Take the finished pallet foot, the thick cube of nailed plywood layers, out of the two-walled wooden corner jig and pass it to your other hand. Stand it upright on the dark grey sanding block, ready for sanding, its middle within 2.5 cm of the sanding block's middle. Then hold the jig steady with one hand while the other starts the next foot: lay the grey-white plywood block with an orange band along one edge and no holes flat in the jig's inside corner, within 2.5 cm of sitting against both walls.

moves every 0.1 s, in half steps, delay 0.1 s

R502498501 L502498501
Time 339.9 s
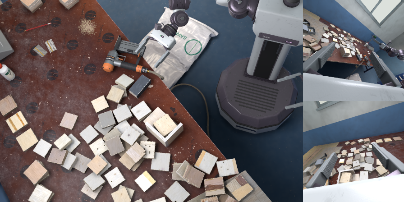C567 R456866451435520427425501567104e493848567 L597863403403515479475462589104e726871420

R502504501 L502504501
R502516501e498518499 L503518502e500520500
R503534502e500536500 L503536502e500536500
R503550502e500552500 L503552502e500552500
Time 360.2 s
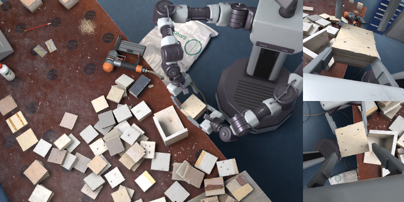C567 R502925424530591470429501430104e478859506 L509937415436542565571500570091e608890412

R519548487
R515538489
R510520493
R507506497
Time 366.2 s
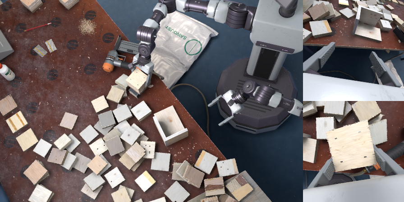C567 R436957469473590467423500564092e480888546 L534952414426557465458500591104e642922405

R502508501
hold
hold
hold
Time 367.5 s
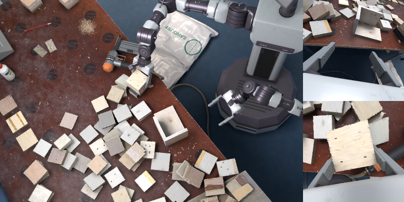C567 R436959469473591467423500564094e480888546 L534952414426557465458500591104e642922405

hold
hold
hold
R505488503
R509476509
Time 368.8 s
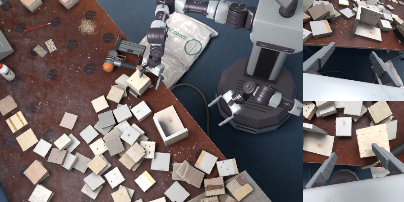C567 R452944457473590467422499562104e478883541 L534952413426557465458500591104e642922405

R575494406498494499500
R576494404e491454400
R574494403500496500500
R572494404500494500500
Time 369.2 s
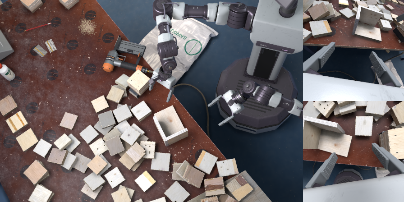C567 R466944438474591466420500560104e475875523 L534952414426557465458500591104e642922405

R573496405500494500500 L502496501
R575496406500494500500
R575494406
R575494406498496499500e531474392
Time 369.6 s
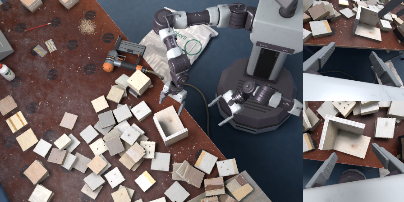C567 R480944419476591466418500557104e476868501 L534952414426557465458500591104e642922405

R573494405498496499500
R572494406500494500500
R575496406500494500500
R572496406
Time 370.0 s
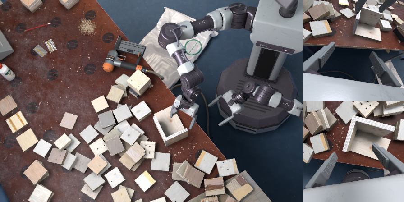C567 R493943400477591465416500555104e484863479 L534952414426557465458500591104e642922405

R573496405497496500500
R573494405497494500500
R574496408e574498410
R573496405500496500500e584500410
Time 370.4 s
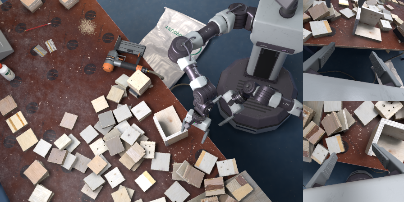C567 R507943382478591464415500552104e495862461 L534952413426557465458500591104e641922405

R571508408500496500500e588510415
R567526410499494502500e586532421
R551552426
R526576450
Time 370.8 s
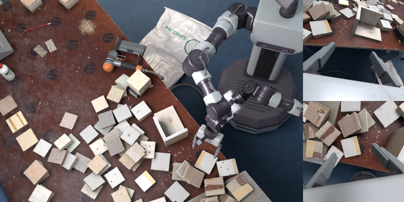C567 R521946363479591464413500549104e511864445 L534952413426557465458500591104e641922405

R505580476
R496564492
R497540498
hold
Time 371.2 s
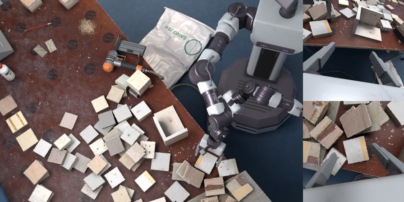C567 R522960358479591463413500549104e518874438 L534952413426557465458500591104e641922405

hold
hold
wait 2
R499498504
hold
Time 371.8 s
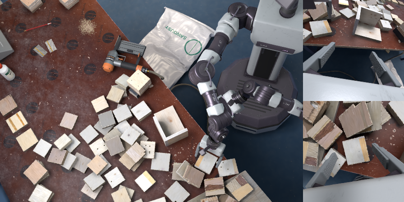C567 R522962358479590463413500549104e518876438 L534952414426557465458500591104e641922405

R499498504
hold
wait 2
R500512500500500500496 L502498501500500500460
R497524498 L502498501500500500460
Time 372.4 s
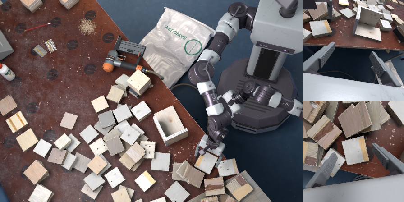C567 R522962358479590463413500549104e518876438 L534952414426557465458500591104e641922405

R496538495 L502498501500500500460
R496540492 L502498501500500500460
R497542493 L503496502500500500460
R498536496 L503496502500500500462
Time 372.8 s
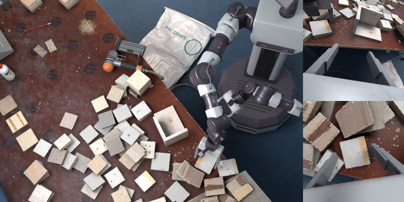C567 R521968357479591463413500549100e519880437 L534952413426557465458500591078e641922405

R500532497
R500526497
R500516500
L502498501
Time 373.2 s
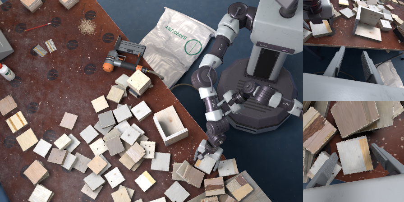C567 R520975356479591463413500549100e521885436 L534952413426557465458500591042e641922405

hold
hold
R502498501500500500460
R502498501
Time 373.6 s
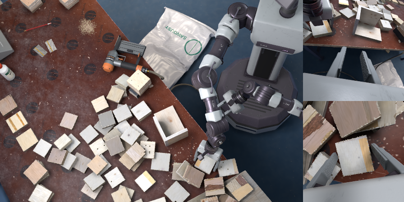C567 R520976356479591463413500549100e521886436 L534952413426557465458500591040e641922405

hold
hold
hold
hold
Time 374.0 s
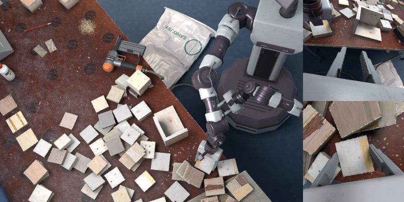C567 R520976356479591463413500549086e521886436 L534952413426557465458500591040e641922405

R502488504
R504472505
R506448509
R510422514
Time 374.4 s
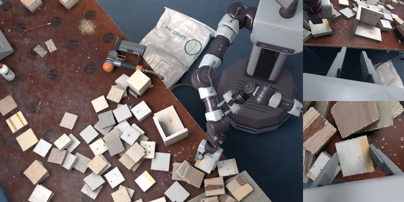C567 R520973356479590463413500549086e521885437 L534952413426557465458500591040e641922405

R509400521
R509390526500498500500
R498392538500490500500
R482402553503480500500
